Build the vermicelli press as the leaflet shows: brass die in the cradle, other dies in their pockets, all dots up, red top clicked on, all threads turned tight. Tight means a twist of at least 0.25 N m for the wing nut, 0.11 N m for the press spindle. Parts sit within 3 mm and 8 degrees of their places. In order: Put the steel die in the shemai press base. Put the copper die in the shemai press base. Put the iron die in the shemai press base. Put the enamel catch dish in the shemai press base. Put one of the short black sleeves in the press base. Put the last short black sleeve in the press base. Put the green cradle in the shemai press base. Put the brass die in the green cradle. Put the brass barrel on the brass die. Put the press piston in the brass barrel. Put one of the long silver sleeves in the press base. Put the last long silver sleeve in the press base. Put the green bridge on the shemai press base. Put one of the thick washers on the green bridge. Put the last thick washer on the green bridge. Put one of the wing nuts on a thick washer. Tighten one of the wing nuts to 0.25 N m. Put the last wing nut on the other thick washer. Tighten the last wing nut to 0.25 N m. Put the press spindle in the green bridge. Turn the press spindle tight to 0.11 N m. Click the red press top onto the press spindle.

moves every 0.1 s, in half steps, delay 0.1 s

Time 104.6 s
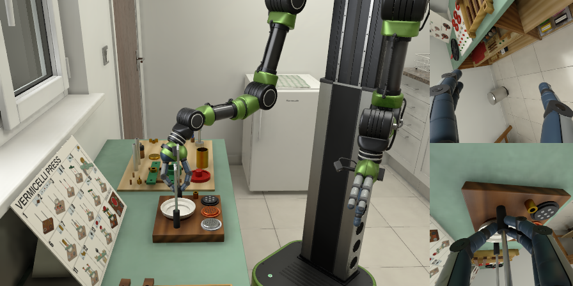C522 R472650527514588454597497524010t500487646i512513646m488515646e547593612 L593628455467570437533571562126t500575645i512426647m488426647e645596553

hold
R502506501t500504499i500495499m500497499
Rt500499500i500499500m500499500
Rt500498500i500501500m500501500
R502502504t500497500i500503500m500503500
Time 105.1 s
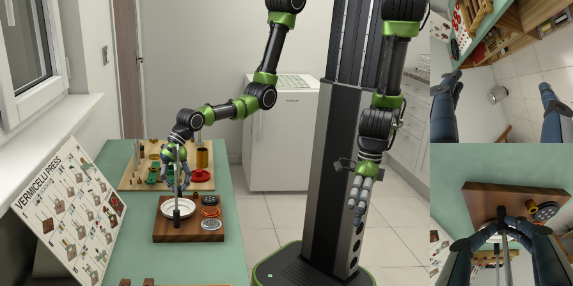C522 R472650527514588454597496524012t500486646i512514646m488515647e547593612 L592628455467570437533571562126t500575645i512426647m488426647e645596553

R499488513t500496500i500504500m500504500
R496476528t500491500i500508500m500508500
R492460542t500484500i500516500m500515500
R490452554t500479500i500522500m500521500
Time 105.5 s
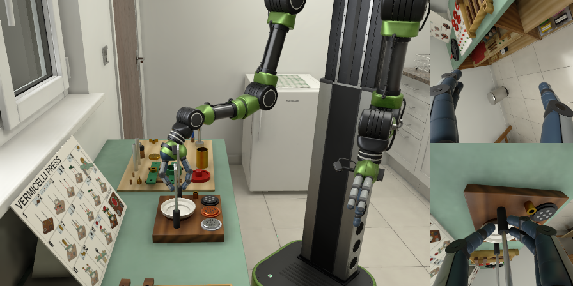C522 R471649530514588455597497524025t500479646i512520646m488522647e548593613 L592628455467570437533571562126t500575645i512426647m488426647e645596553

R497450567t500475500i500526500m500525500
R505458581t500478500i500522500m500522500
R516470598t500486499m500513499
R521482613503500499500
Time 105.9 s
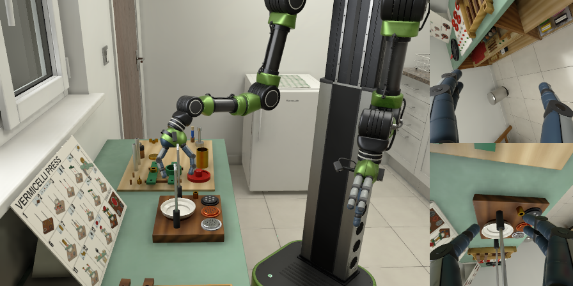C522 R471641541514588454597497524080t500451646i512548647m488548647e551595618 L592628455467570437533571562126t500575645i512426647m488426647e645596553

R519492612508508502500
R511498598514518503500t500499500m500501500
R503504580523528504500
R495506566528532504500
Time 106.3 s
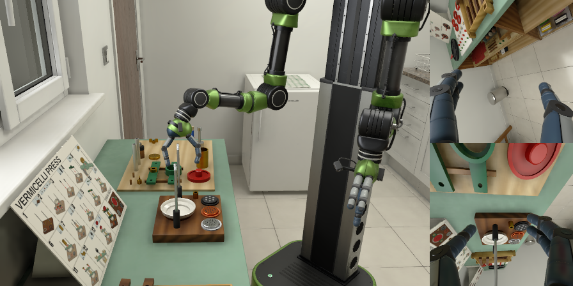C522 R474640559510590458598497517087t500447645i512551647m488552647e560596625 L592628455467570437533571562126t500575645i512426647m488426647e645596553

R487510559530534503500
R480512555529536502500
R475514552530536501500
R471516550531536499500
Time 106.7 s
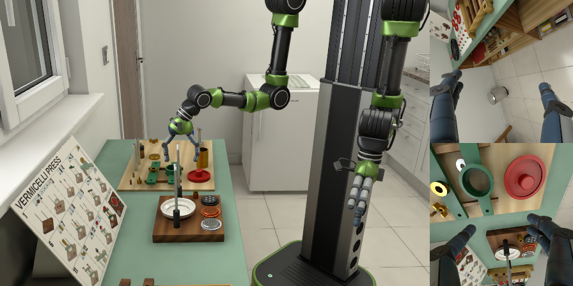C522 R471642570502596472600497497088t500447645i512551647m488552647e563597627 L592628455467570437533571562126t500575645i512426647m488426647e645596553

R469518547530536496500
R468522544530536496500
R470524541528534495500
R476528535525530496500
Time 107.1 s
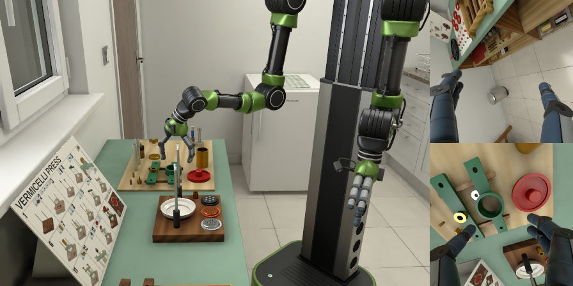C522 R466645578500599489597497475088t500447645i512551647m488552647e558596624 L592628455467570437533571562126t500575645i512426647m488426647e645596553

R483532527518522496500
R487530518511514497500
R494522510
R499510506
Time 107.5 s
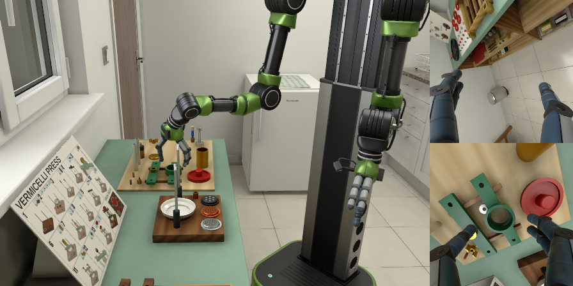C522 R462651582502600499593498463088t500447645i512551647m488552647e553595621 L592628455467570437533571562126t500575645i512426647m488426647e645596553

R501502503502500501500
hold
R502500501
hold
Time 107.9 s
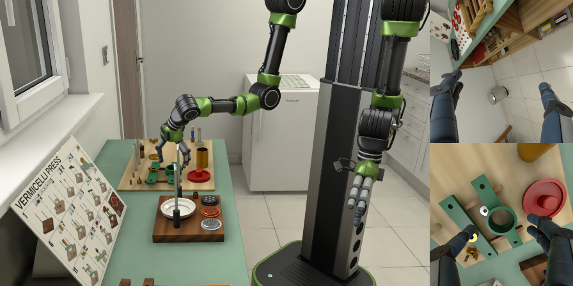C522 R462652583502600500593498463088t500447645i512551647m488552647e552595620 L592628455467570437533571562126t500575645i512426647m488426647e645596553

hold
hold
R502500501
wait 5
R502512501t500505500i500495500m500495500
R502526501
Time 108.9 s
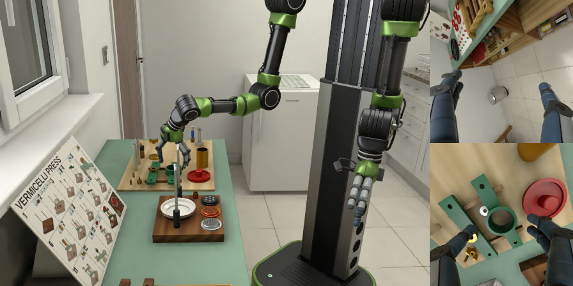C522 R462652583502600500593498463088t500447645i512551647m488552647e552595620 L592628455467570437533571562126t500575645i512426647m488426647e645596553

R502536501t500505500i500495500m500495500
R502534501t500505500i500495500m500495500
R502524501t500505500i500495500m500495500
Rt500505500i500495500m500495500
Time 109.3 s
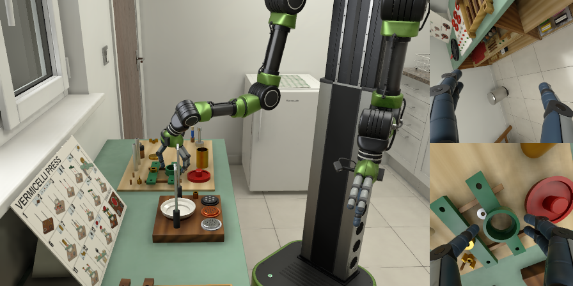C522 R462658583502600500593498463075t500454645i512545647m488545647e552595620 L592628455467570437533571562126t500575645i512426647m488426647e645596553

Rt500505500i500495500m500495500
Rt500505500i500495500m500495500
Rt500505500i500495500m500495500
Rt500505500i500495500m500495500
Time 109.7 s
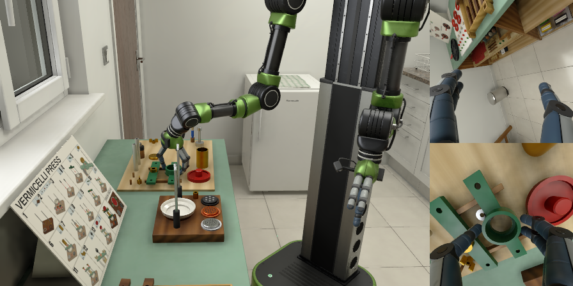C522 R462659583502600500593498463063t500460645i512539647m488540647e552595620 L592628455467570437533571562126t500575645i512426647m488426647e645596553

Rt500501500i500495500m500495500
Rt500499500i500495500m500495500
Rt500504500i500497500m500497500
Rt500512498i500494499m500494499
Rt500519496i500490498m500490498
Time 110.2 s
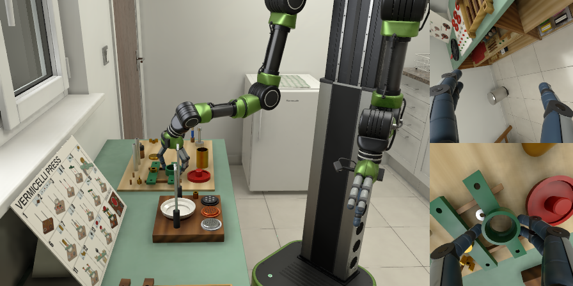C522 R462659583502600500593498463058t500460646i512535647m488536647e552595620 L592628455467570437533571562126t500575645i512426647m488426647e645596553

Rt500518496i500488498m500488498
Rt500518496i500486497m500486497
Rt500517497
hold
hold
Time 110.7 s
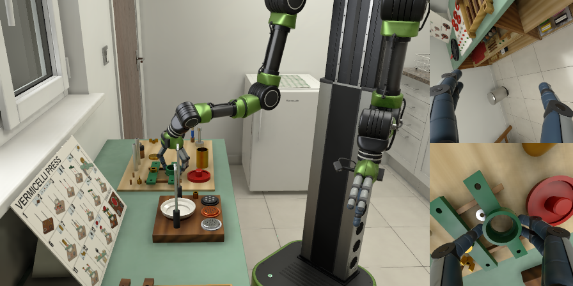C522 R462659583502600500593498463055t500464645i512535647m488536646e552595620 L592628455467570437533571562126t500575645i512426647m488426647e645596553

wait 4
R502496501
hold
hold
hold
R500490500
R499478497
R497462485
R493446468
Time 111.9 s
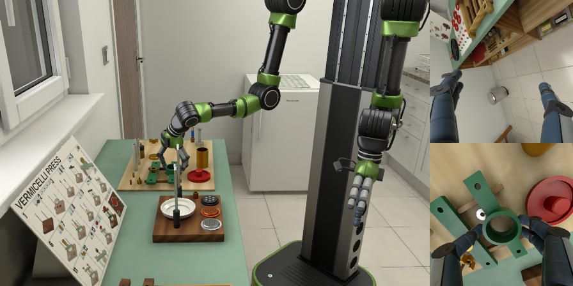C522 R462657583502600500593498463055t500463645i512535647m488536646e552595620 L592628455467570437533571562126t500575645i512426647m488426647e645596553

R485430441
R478416416
R475412398
R472412390
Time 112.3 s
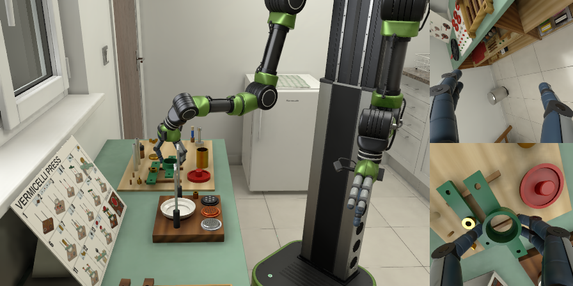C522 R460647574502600500593498463055t500463645i512535647m488536646e547593616 L592628455467570437533571562126t500575645i512426647m488426647e645596553

R472414387
R472416387
R472416387
R474416387
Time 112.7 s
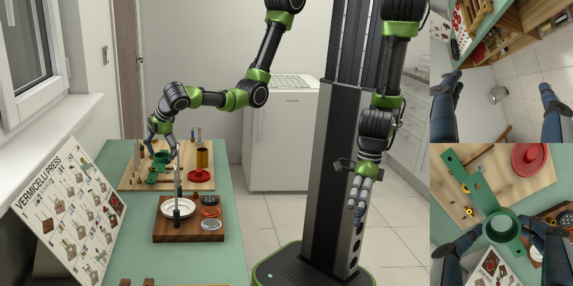C522 R455633555502600500593498463055t500463645i512535647m488536646e536587603 L592628455467570437533571562126t500575645i512426647m488426647e645596553

R482414386
R492414385
R508414388
R527414391
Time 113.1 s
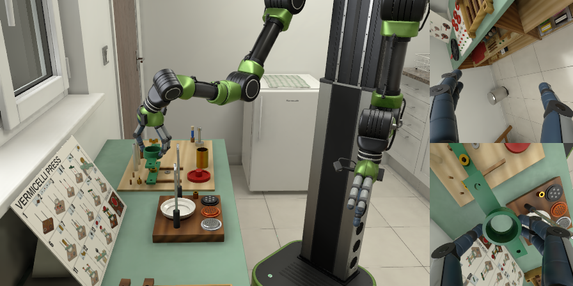C522 R451619535502600500593498463055t500463645i512535647m488536646e527577589 L592628455467570437533571562126t500575645i512426647m488426647e645596553

R553418402
R578426415
R596438428
R601454440
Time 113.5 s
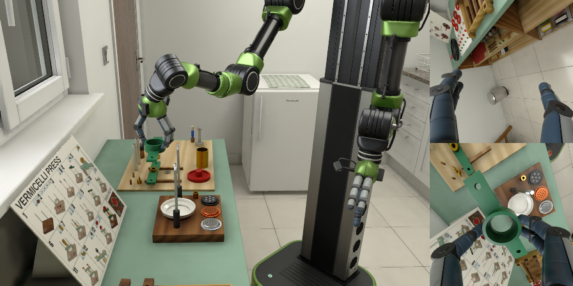C522 R458606518502600500593498463055t500463645i512535647m488536646e526569577 L592628455467570437533571562126t500575645i512426647m488426647e645596554

R582478457
R557500472
R530508487
hold
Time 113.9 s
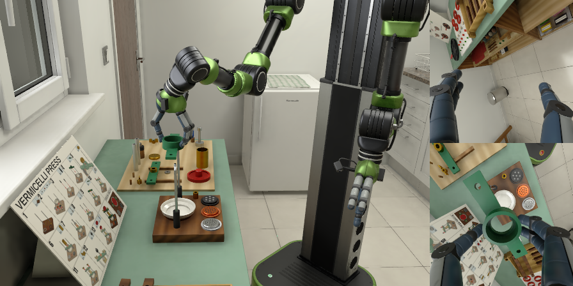C522 R472600509501600500593499463055t500463645i512535647m488536646e532569573 L593628455467570437533571562126t500575645i512426647m488426647e645596554

hold
hold
R501498503
R501498503
hold
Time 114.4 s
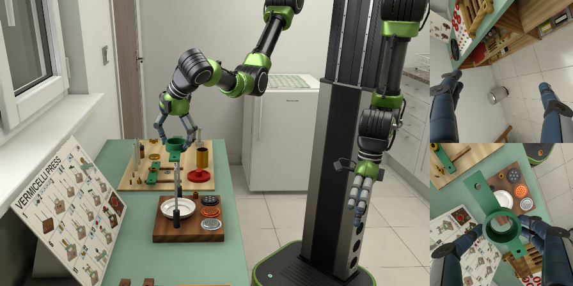C522 R473602508502600500593498463055t500463645i512535647m488536646e533569572 L592628455467570437533571562126t500575645i512426647m488426647e645596554

hold
R500498504
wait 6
R501504503
R502512504
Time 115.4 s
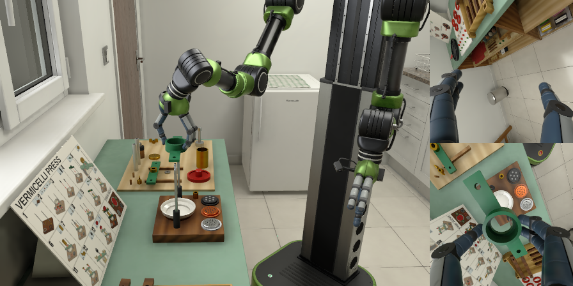C522 R473602508502600500593498463055t500463645i512535647m488536646e533569573 L592628455467570437533571562126t500575645i512426647m488426647e645596554

R502516504
R502514504498500499500
R501510503
R501508503
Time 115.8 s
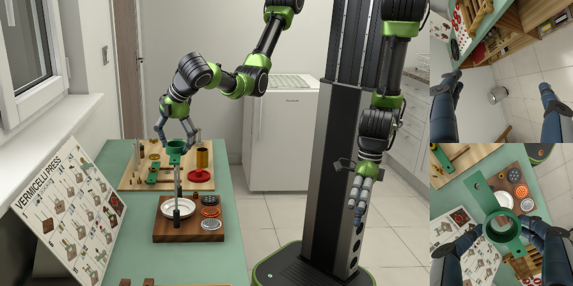C522 R473604508502600500593498463055t500463645i512535647m488536646e533570573 L592628455467570437533571562126t500575645i512426647m488426647e645596554

R501506503
hold
hold
hold
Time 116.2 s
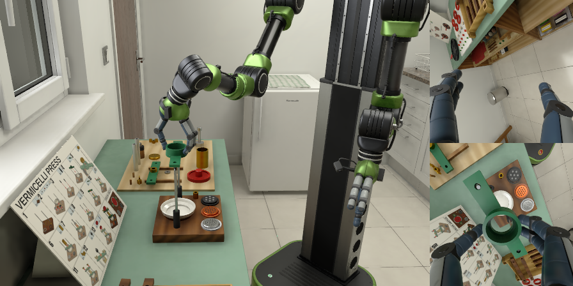C522 R473606508502600499593498463055t500463645i512535647m488536646e533570574 L592628455467570437533571562126t500575645i512426647m488426647e645596554

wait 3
R501506503
R501516503
R501522503
R501522503
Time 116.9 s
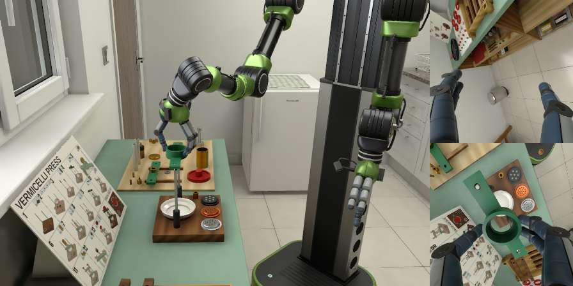C522 R473608508502600499593498463055t500463645i512535647m488536646e533570574 L592628455467570437533571562126t500575645i512426647m488426647e645596554

R501516503
hold
hold
hold
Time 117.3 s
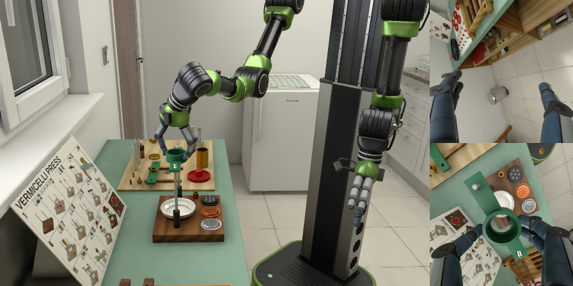C522 R473610508502600499593498463055t500463645i512535647m488536646e533571574 L592628455467570437533571562126t500575645i512426647m488426647e645596554

R501514503502500501500
R501532503
R501554503
R501570503
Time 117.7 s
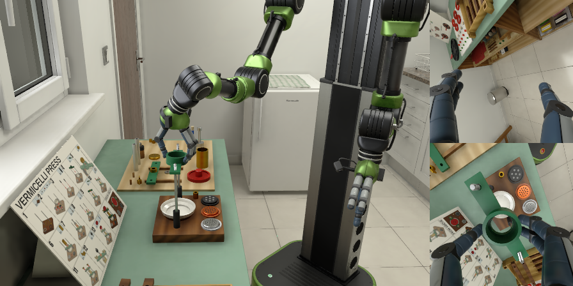C522 R473614508502600500593498463055t500463645i512535647m488536646e534571574 L593628455467570437533571562126t500575645i512426647m488426647e645596554

R501578503
R501582503
R501582503
R501580503
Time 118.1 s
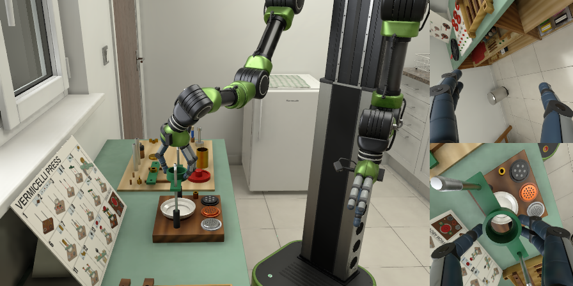C522 R473627508502600501593498463055t500463645i512535646m488536646e534572575 L592628455467570437533571562126t500575645i512426647m488426647e645596553

R501570503
R501560503
R501544503
R501530503
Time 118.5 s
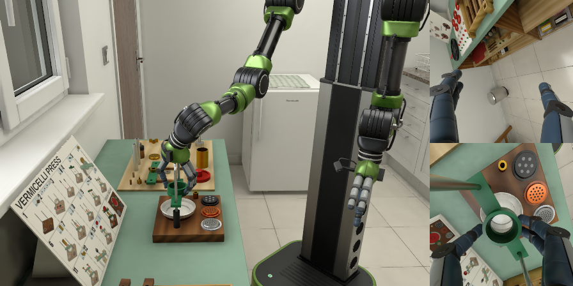C522 R473640508502600500593498463055t500463645i512535646m488536646e534571575 L592628455467570437533571562126t500575645i512426647m488426647e645596554

R501516503
hold
hold
hold
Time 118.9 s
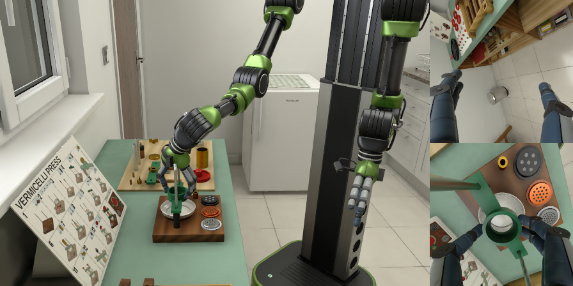C522 R473643508502600500593498463055t500463645i512535646m488536646e534571574 L593628455467570437533571562126t500575645i512426647m488426647e645596554

Rt500513498i500489498m500489498
R501494503t500504500i500496500m500496500
R501482503t500499500i500501500m500501500
R501466503t500498500i500502500m500502500
R501456503t500497500i500503500m500503500
R502456504t500496500i500504500m500504500
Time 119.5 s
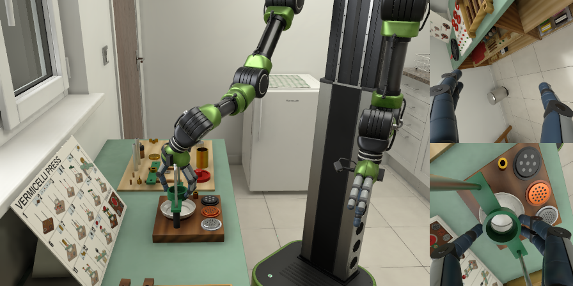C522 R473641508502600500593498463059t500461645i512537647m488538646e534571574 L592628455467570437533571562126t500575645i512426647m488426647e645596553

R502470504t500493500i500507500m500506500
R501484503m500505500
hold
Rm500502500
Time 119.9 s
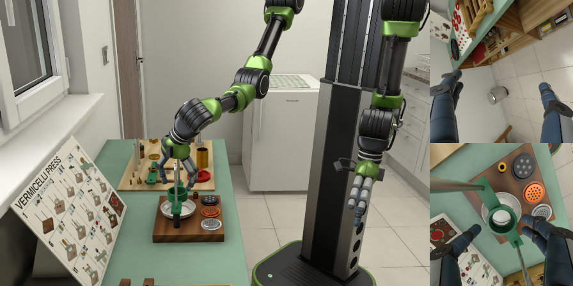C522 R474635508502600500593498463071t500455645i512543647m488543646e534572575 L593628455467570437533571562126t500575645i512426647m488426647e645596553

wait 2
Rt500498501i500502501m500502501
Rt500491502i500509502m500509502
Rt500482502i500519502m500519502
Rt500478500i500520500m500520500
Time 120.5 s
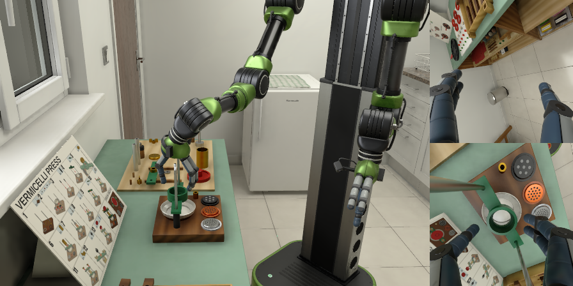C522 R473635508502600500593498463080t500451646i512548648m488548648e534572575 L592628455467570437533571562126t500575645i512426647m488426647e645596553

Rt500480498i500520498m500520498
hold
hold
hold
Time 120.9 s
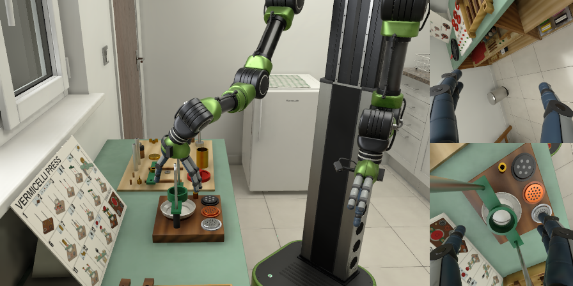C522 R473635508502600500593498463126t500426646i512572647m488572647e534572575 L592628455467570437533571562126t500575645i512426647m488426647e645596553

hold
R502480505t500509501i500492500m500492500
R501460510t500513501i500488500m500488500
R499436530t500512500i500489500m500489500
R497424554500502500500t500510499i500490499m500490499
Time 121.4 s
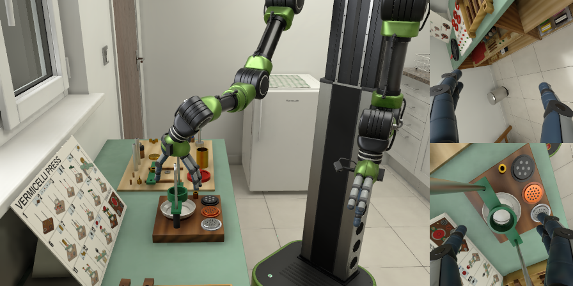C522 R473633509502600500593498463117t500433646i512566647m488566647e535573576 L592628455467570437533571562126t500575645i512426647m488426647e645596553

R495434587500506500500t500510499i500490499m500489499
R493456613500510500500t500511500i500489500m500489500
R492486631500512500500t500512500i500488500m500488500
R492508636502514501500t500512496i500488496m500487496
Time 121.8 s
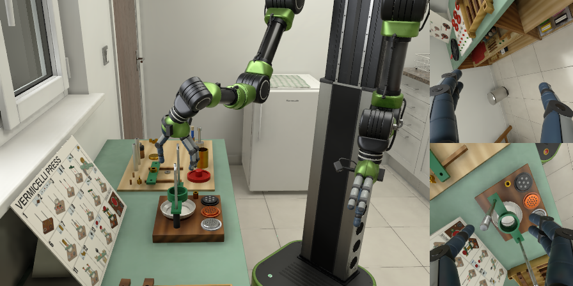C522 R473622521502600500592498460090t500446645i512553646m488553646e537579584 L593628455466570437533571562126t500575645i512426647m488426647e645596553

R492522636502514501500t500512491i500488491m500488491
R490530635502514501500t500509496i500495499m500495499
R487534633502512501500t500516497i500489499m500489499
R482536633502512501500t500503497i500498498m500498498
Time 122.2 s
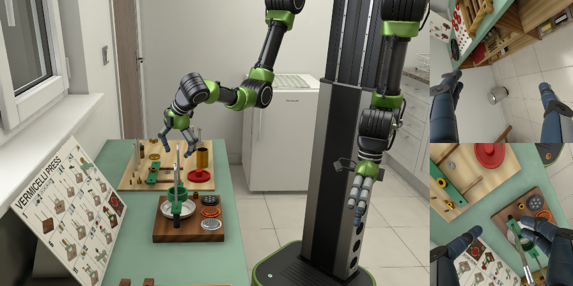C522 R471624543501600499588499453061t500461639i512539641m488539641e541588599 L592628455467570437533571562126t500575645i512426647m488426647e645596553

R478536632502512501500t500511496i500489496m500489496
R472534631502514501500t500520492i500484494m500484494
R465534627502514501500t500497500i500503500m500503500
R459534626503514502500t500501497i500499498m500499498
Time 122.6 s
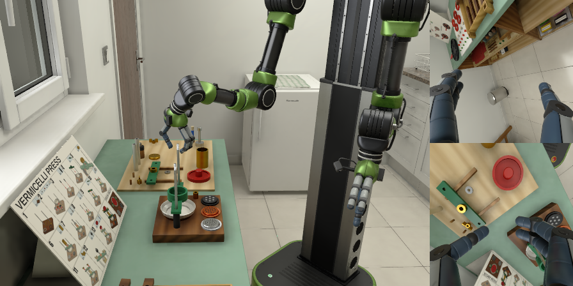C522 R467630566501600500585499447035t500476635i512527639m488527638e546592611 L592628455466570437533571562126t500575645i512426647m488426647e645596553

R453536623503512502500t500487496i500508494m500508494
R450536621502512501500t500489499i500507497m500507497
R444534620501512503500t500490502
R438534617501514503500m500505502
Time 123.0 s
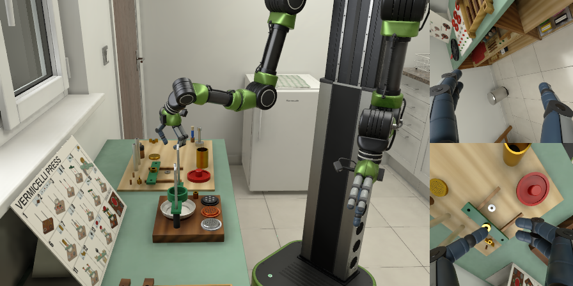C522 R460637587501600501580500440046t500468632i512531634m488531634e548594618 L592628455467570437533571562126t500575645i512426647m488426647e645596553

R437536616502514504500
R436538613502514504500
R435544610502512504500
R437550607501512503500
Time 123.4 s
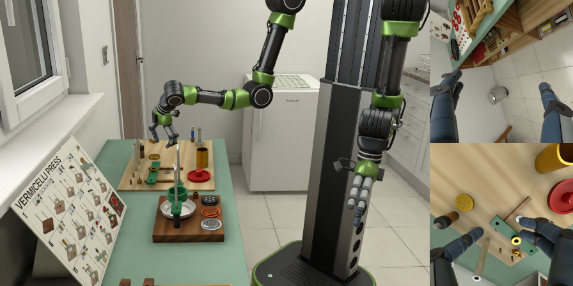C522 R449643606500600501575501434056t500463635i512536635m488536636e544593621 L592628455467570437533571562126t500575645i512426647m488426647e645596553

R443560596501512503500
R455568580502510501500
R469564554
R483552530
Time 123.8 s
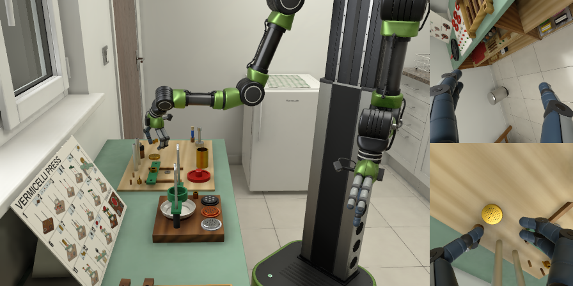C522 R439653623499600501570501429056t500463635i512536635m488536636e537591624 L592628455467570437533571562126t500575645i512426647m488426647e645596553

R495532513
R500514504501500503500
hold
hold
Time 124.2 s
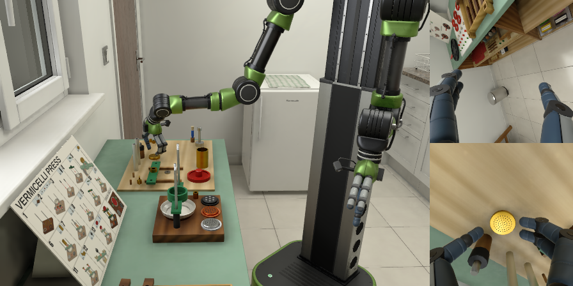C522 R437660627499600502570502428056t500463635i512536635m488536636e534590625 L592628455467570437533571562126t500575645i512426647m488426647e645596553

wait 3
R503498499
hold
hold
R503498499
hold
hold
R501510498
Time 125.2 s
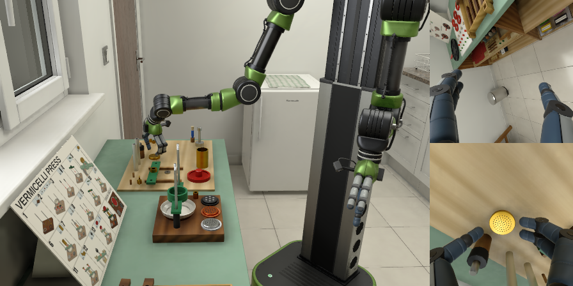C522 R437660627499600502570503428056t500463635i512536635m488536636e534591625 L592628455467570437533571562126t500575645i512426647m488426647e645596553

R501522498
R503528499
R502526501
R502518501
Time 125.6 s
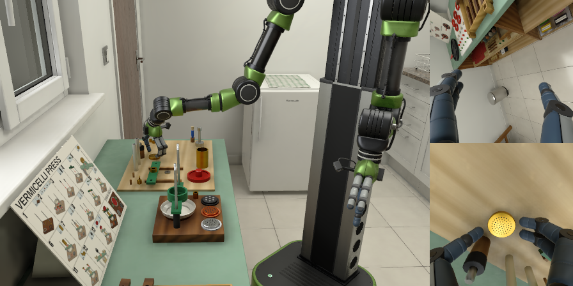C522 R437663627499600502570503428056t500463635i512536635m488536636e534590624 L592628455467570437533571562126t500575645i512426647m488426647e645596553

hold
hold
hold
R503500499t500504494i500496495m500496494
Rt500505494i500495495m500495494
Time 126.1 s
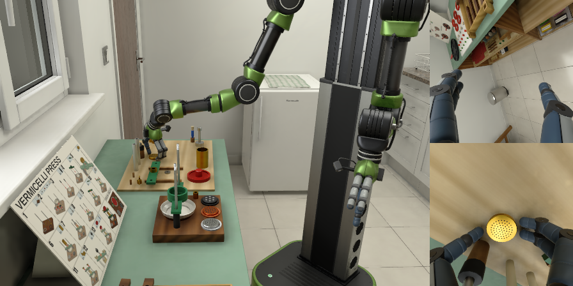C522 R437666627499600502570503428056t500463635i512536635m488536636e533590624 L592628455467570437533571562126t500575645i512426647m488426647e645596553

Rt500505496i500495496m500495496
R502500501t500504499i500496499m500495499
Rt500505500i500495500m500495500
Rt500505500i500495500m500495500
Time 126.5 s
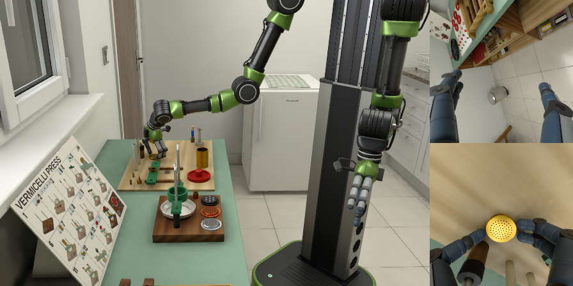C522 R437666626499600502570503428044t500469630i512530631m488530631e533590624 L592628455467570437533571562126t500575645i512426647m488426647e645596553

Rt500503500i500495500m500495500
Rt500503499i500498499m500498499
Rt500504498i500498499m500497499
Rt500506497i500496498m500496498
Rt500505498
Rt500506498i500495498m500495498
Rm500494498
Rt500507498i500494498
